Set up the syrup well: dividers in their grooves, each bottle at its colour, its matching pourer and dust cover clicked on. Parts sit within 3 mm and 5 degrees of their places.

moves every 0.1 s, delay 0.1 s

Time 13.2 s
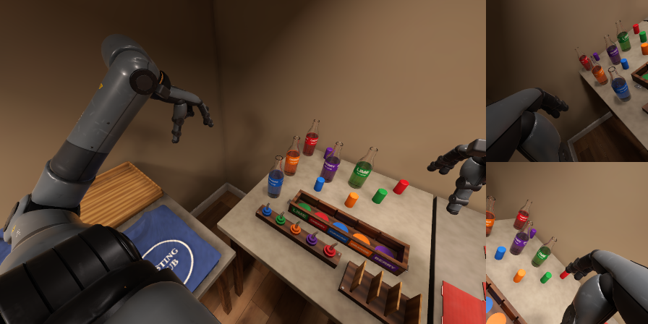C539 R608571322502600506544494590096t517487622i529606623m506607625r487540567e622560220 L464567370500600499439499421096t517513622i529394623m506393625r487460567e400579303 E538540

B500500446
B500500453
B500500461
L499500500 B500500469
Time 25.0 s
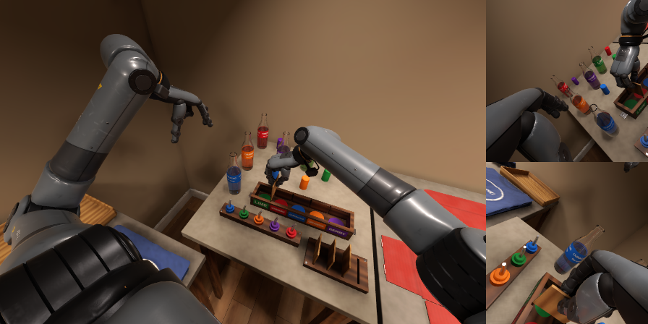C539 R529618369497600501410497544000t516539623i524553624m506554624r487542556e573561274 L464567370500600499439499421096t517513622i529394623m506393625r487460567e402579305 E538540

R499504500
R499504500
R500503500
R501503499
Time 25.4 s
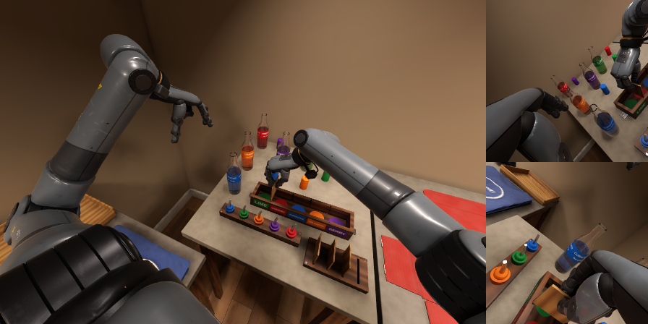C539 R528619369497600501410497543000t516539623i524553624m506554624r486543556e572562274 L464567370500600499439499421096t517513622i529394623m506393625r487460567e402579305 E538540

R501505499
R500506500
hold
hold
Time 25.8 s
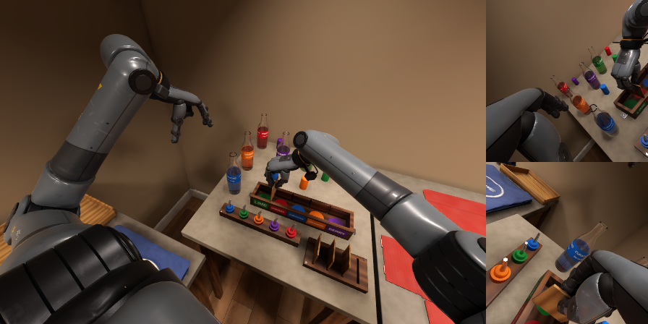C539 R529620369497600502410497543000t516539623i524553624m506554624r486543556e572562275 L464567370500600499439500421096t517513622i529394623m506393625r487460567e402579305 E538540

hold
hold
R500499499
R500494499
R500491499
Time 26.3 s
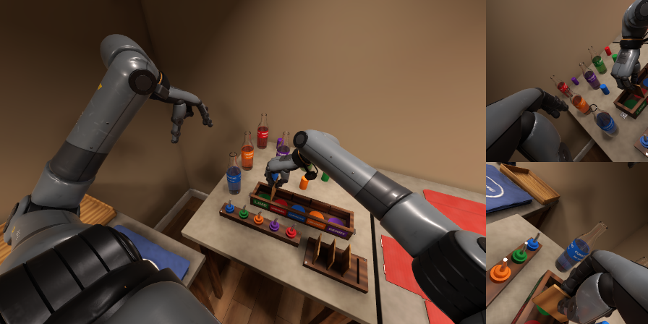C539 R528620369497600501410497543000t516539623i524553625m506554624r486543556e572562274 L464567370500600499439499421096t517513622i529394623m506393625r487460567e402579305 E538540

R500490500
R500494500
hold
hold
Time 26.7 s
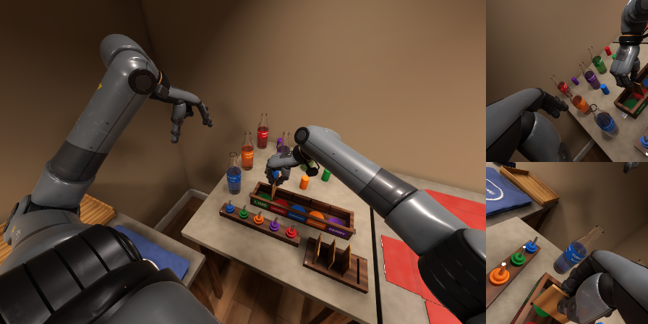C539 R529617369497600502410497543000t516539623i524553625m506554624r486543556e573561274 L464567370500600499439499421096t517513622i529394623m506393625r487460567e402579305 E538540

R499500500502500500500
R500501500503500500500
R501503499
R501504499
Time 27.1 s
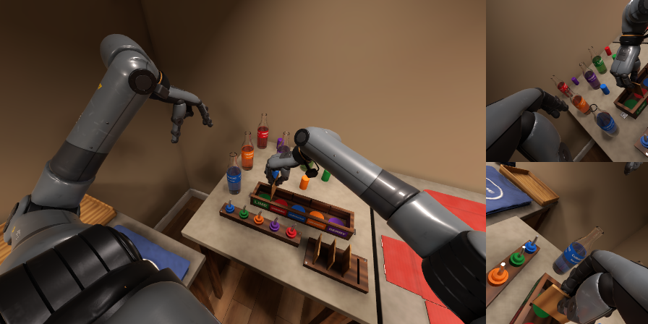C539 R528617369497600504410496543000t516539623i524553625m506554624r486543556e575562274 L464567370500600499439499421096t517513622i529394623m506393625r487460567e402579305 E538540

R500503500
R500503501
R500503500
R500504499
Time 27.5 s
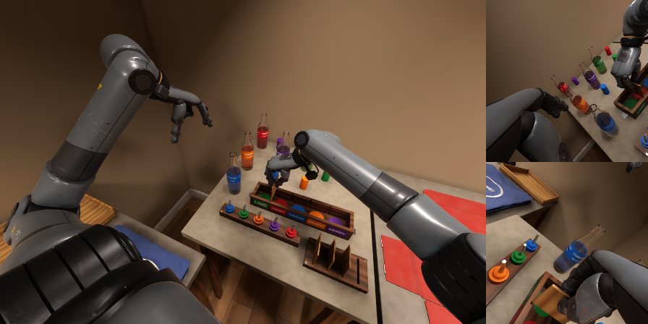C539 R529619369497600504410496543000t516539623i524553625m506554624r486543556e574562274 L464567370500600499439499421096t517513622i529394623m506393625r487460567e402579305 E538540

R500505499
R500505500e499498500
R500504500
R500503500t506526488m500488493
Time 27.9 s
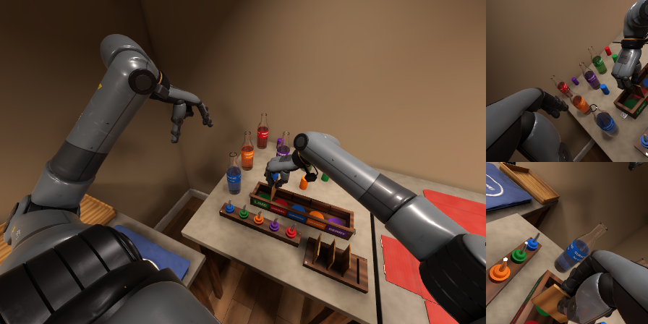C539 R528620369497600504410496543000t516539623i524553624m506554624r486543556e574562274 L464567370500600499439499421096t517513622i529394623m506393625r487460567e402579305 E538540

hold
hold
R500498500
R500494500
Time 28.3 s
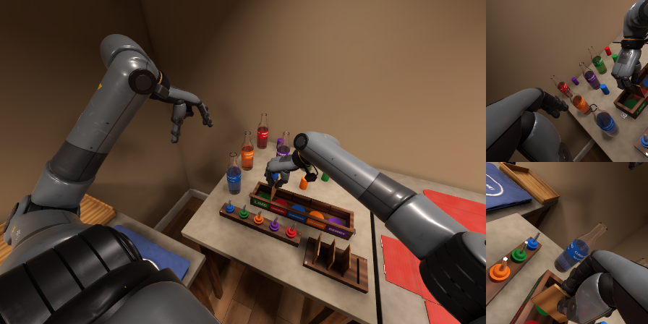C539 R528620369497600504410496543000t517539623i524553625m506554624r486543556e574562274 L464567370500600499439499421096t517513622i529394623m506393625r487460567e402579305 E538540

R500491500501500500500
R500491500
R501495500
R500498500
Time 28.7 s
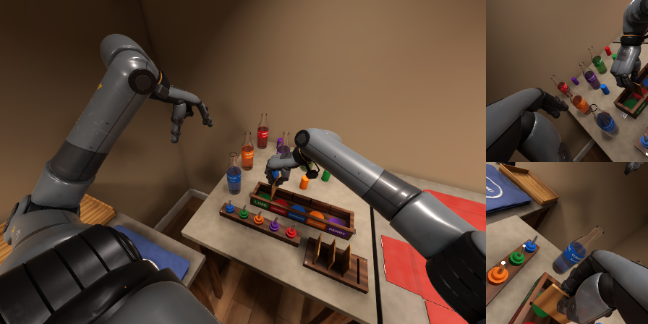C539 R529617369497600505410496543000t517539623i524553625m506553624r486543556e575561274 L464567370500600499439499421096t517513622i529394623m506393625r487460567e402579305 E538540

hold
hold
hold
R500501499500498501500
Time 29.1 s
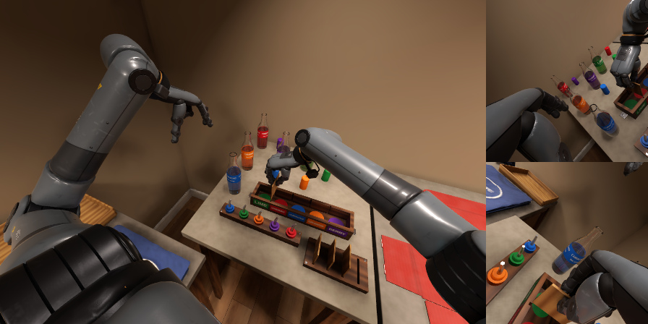C539 R529617369497600505410496543000t517539623i524553625m506553624r486543556e575561274 L464567370500600499439499421096t517513622i529394623m506393625r487460567e402579305 E538540

R501501499499497502500
R501503500
R500504500
R500504499
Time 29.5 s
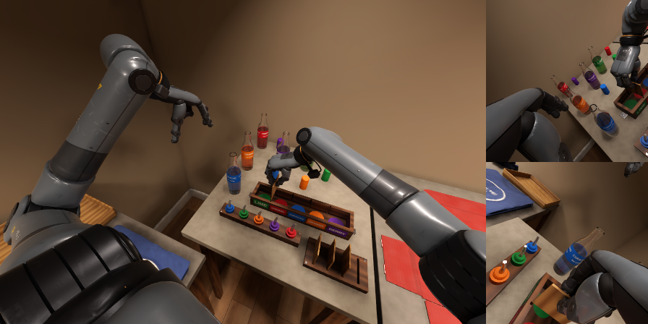C539 R529618369495600504409494541000t517539623i524553625m506553624r486543556e573561274 L464567370500600499439499421096t517513622i529394623m506393625r487460567e402579305 E538540

R500503499
R500503500
R500503500
R500504500
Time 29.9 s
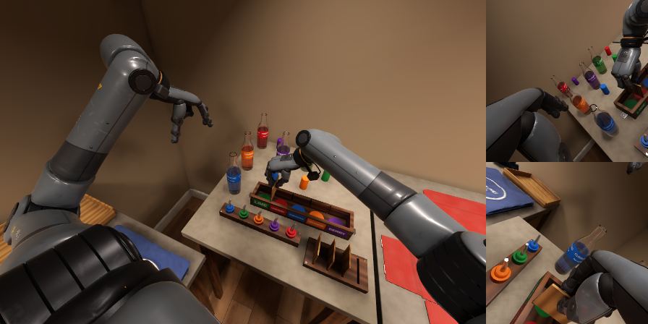C539 R529619369495600504409494541000t517539623i524553625m506553624r486543556e573562274 L464567370500600499439499421096t517513622i529394623m506393625r487460567e402579305 E538540

R500506500
hold
hold
hold
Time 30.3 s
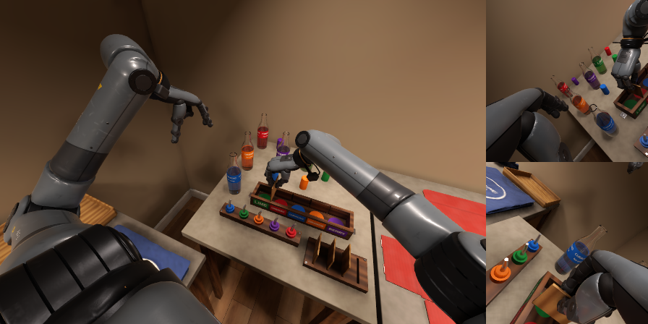C539 R528620369495600504409494541000t517539623i524553625m506553624r486543556e573562275 L464567370500600500439500421096t517513622i529394623m506393625r487460567e402579305 E538540

R501502500
R501498500
R500494500
R500492500
hold
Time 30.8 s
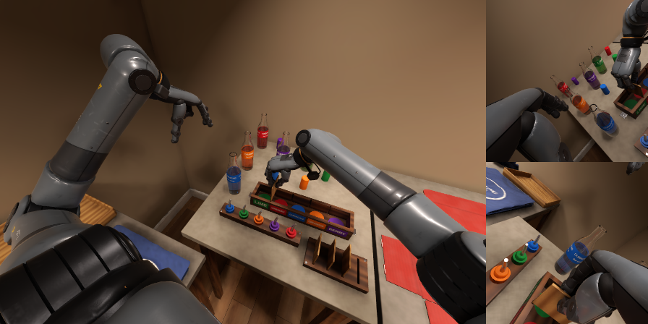C539 R528618369495600504409494541000t517539623i524553625m506553624r486543556e573562274 L464567370500600499439499421096t517513622i529394623m506393625r487460567e402579305 E538540

hold
hold
hold
R500501500500499501500
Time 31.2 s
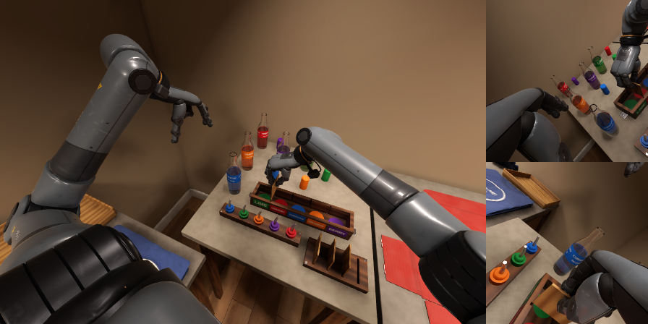C539 R529617369495600504409494541000t517539623i524553625m506553624r486543556e573561274 L464567370500600499439499421096t517513622i529394623m506393625r487460567e402579305 E538540

R499502500500498501500
R499503500
R500503500
R501503500
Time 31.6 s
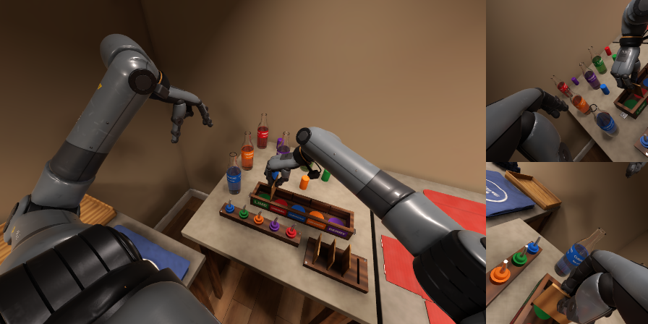C539 R528618369495600503408494539000t517539623i524553625m506553624r486543556e572562274 L464567370500600499439499421096t517513622i529394623m506393625r487460567e402579305 E538540

R501504500
R500505500t504526488m500489494
R500505500
R500503500
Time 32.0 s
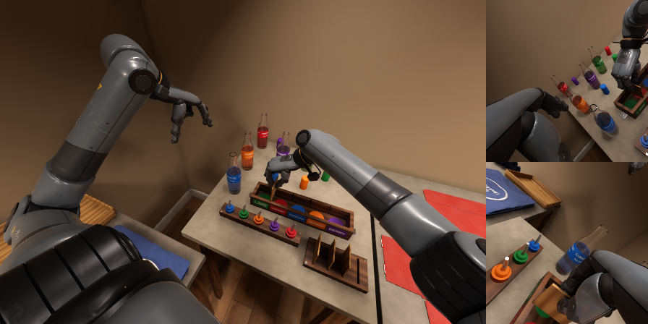C539 R528621369495600503408494539000t517539623i524553625m506553624r486543556e571563275 L464567370500600499439499421096t517513622i529394623m506393625r487460567e402579305 E538540

hold
hold
R500506499
R500512499500500501500
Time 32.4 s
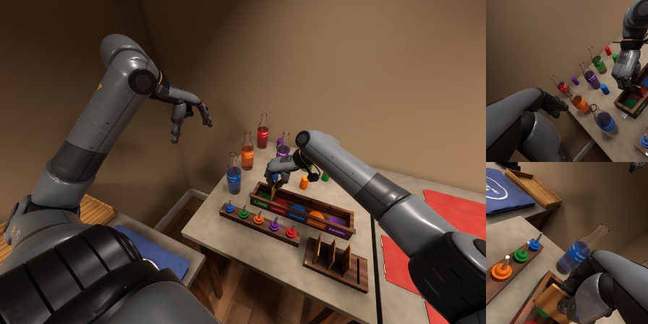C539 R528622369495600504408494539000t517539623i524553625m506553624r486543556e571564275 L464567370500600499439499421096t517513622i529394623m506393625r487460567e402579305 E538540

R500515500e493501503
R501515500e492497504
R500513500e493499503
R500511500t503520492i499489496m500492496e493501502
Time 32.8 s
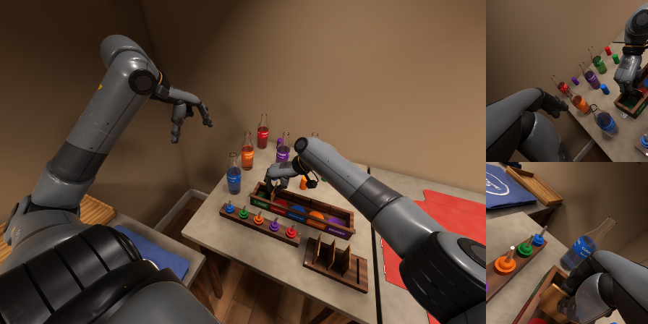C539 R528629369494600503408493539000t517539623i524553625m506553624r486543556e568564275 L464567370500600499439499421096t517513622i529394623m506393625r487460567e402579305 E538540

R500506500t501507498i500496499m500497499
Rt500499500i500500499m500501500
Rt500499500i500501500
Rt500499500i500502500m500502500
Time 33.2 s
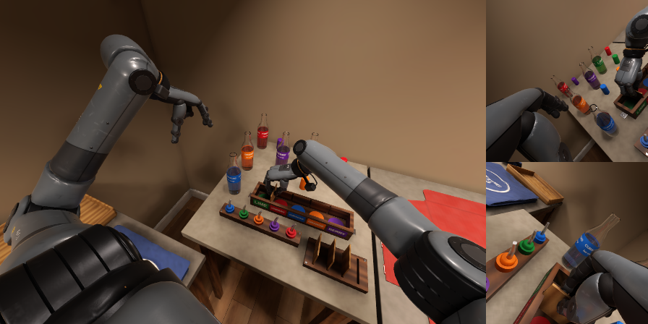C539 R528630369494600503408493539003t516537623i524555625m506555624r486543556e567564275 L464567370500600499439499421096t517513622i529394623m506393625r487460567e402579305 E538540

Rt500498500i500502500m500502500
Rt500495500i501507500m500506500r500499502
Rt500493500m500506500r500499505
Rt500496500m500505500r500497506
Rr500498506
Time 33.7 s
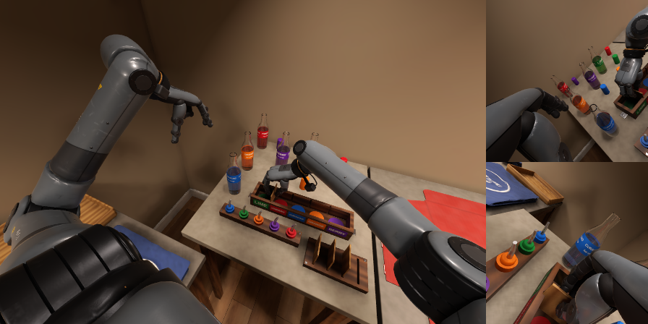C539 R528630369494600503408493539012t516532623i525561625m506560624r487542559e567564275 L464567370500600499439499421096t517513622i529394623m506393625r487460567e402579305 E538540

Rr500499505
hold
Rr500500502
hold
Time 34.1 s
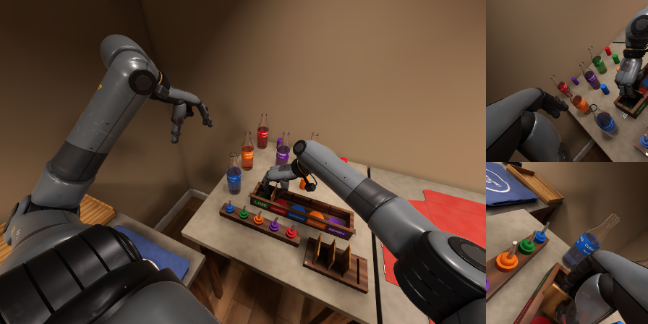C539 R528630369494600503408493539016t516531623i525563625m506563624r487540565e567564275 L464567370500600499439499421096t517513622i529394623m506393625r487460567e402579305 E538540

hold
hold
hold
hold
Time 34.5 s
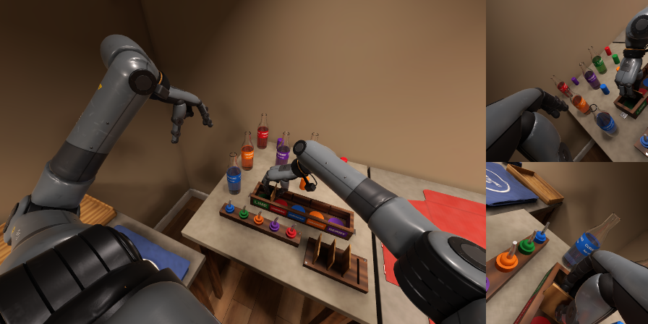C539 R528630369494600503408493539016t516531623i525563625m506563624r487540566e567564275 L464567370500600499439499421096t517513622i529394623m506393625r487460567e402579305 E538540

R501490500
R501481499e511488501
R502478497
R505479494
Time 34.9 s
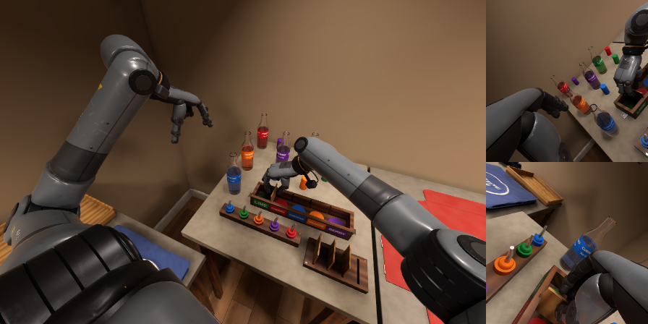C539 R529625369494600504408493539016t516531623i525563625m506563624r487540566e571560275 L464567370500600499439499421096t517513622i529394623m506393625r487460567e402579305 E538540

R513483484
R521487473499500500500
R528490464e552490471
R532492459e550489467
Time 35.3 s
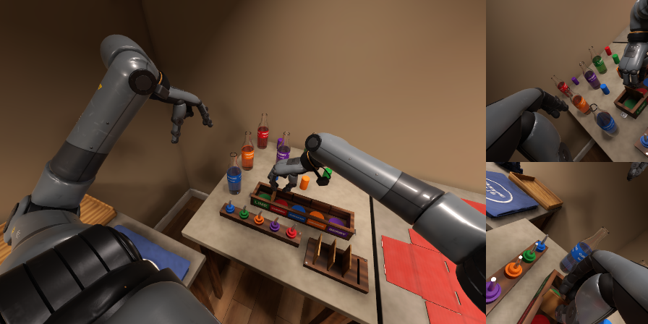C539 R534618362494600503408493539016t516531623i525563625m506563624r487540566e585558270 L464567370500600499439499421096t517513622i529394623m506393625r487460567e402579305 E538540

R532494457e544491465
R531496458499500500500e538492463
R532497458e534492461
R533497458499501500500
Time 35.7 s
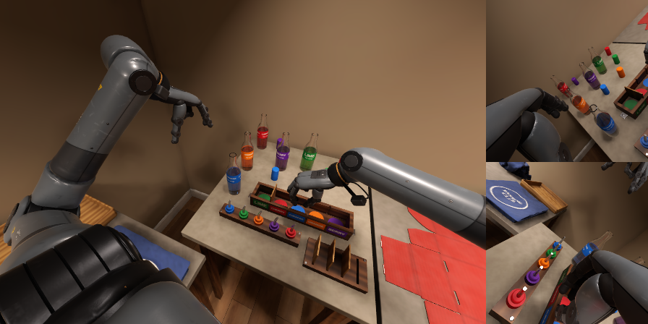C539 R549615342494600504408493540016t516531623i525563625m506563624r487540566e609552250 L464567370500600499439499421096t517513622i529394623m506393625r487460567e402580305 E538540

R533497459
R532498459
R532500458e518495457
R531502460e515494459
